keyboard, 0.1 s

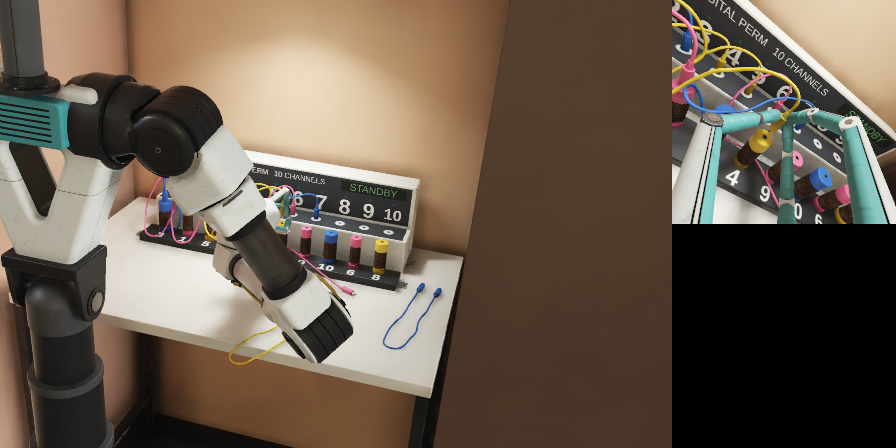R -72 717 1595, 26 25 93, 96 -13 -23, 6, tips 0 -11 198, 5 7 197, -3 8 197. Base. Camera 864, 3 43 90, 100 -8 0

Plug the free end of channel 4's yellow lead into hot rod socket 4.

> f5 z9
